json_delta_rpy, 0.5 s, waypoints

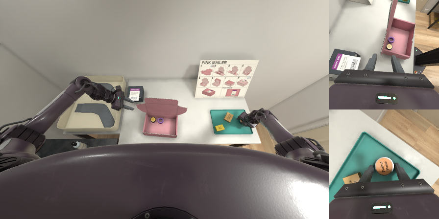R 437 -591 19, 22 -26 -94, -77 -64 0, 62. L 479 207 202, 7 -64 -77, -99 -12 1, 42. Base. Head 0 63. Camera 118 0 855, 45 0 -89, 0 -100 0

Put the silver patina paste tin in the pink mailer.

{"right": {"position": {"x": -0.1, "y": 3.6, "z": 19.7}, "rotation": {"roll": 0.5, "pitch": 0.6, "yaw": 0.1}, "grip": 0.37}, "left": {"position": {"x": 0.3, "y": -0.3, "z": -0.1}}, "base": {"forward": 0.0, "left": -0.1, "turn_left": 0.0}, "head": {"pan": 0.1, "tilt": 0.0}}
